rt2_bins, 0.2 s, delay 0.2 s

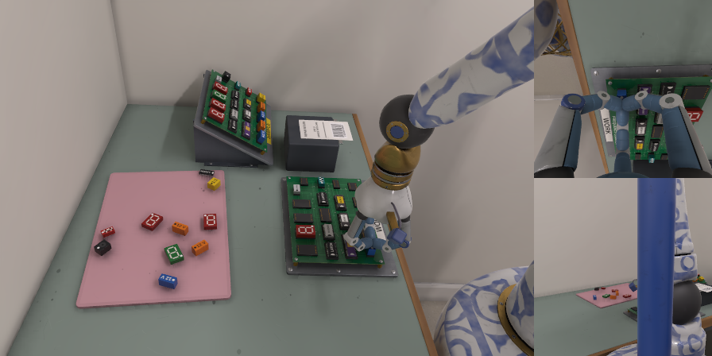R 318 -142 36, 0 0 -100, 86 -51 0, 0, tips 0 -9 130, 7 3 130, -7 4 130. Base. Camera 526 374 594, -3 -78 -63, -100 -1 6

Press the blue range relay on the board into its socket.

0 128 128 127 128 128 128 255 128 131 126 125 126 125 132 126 125 128 128 128
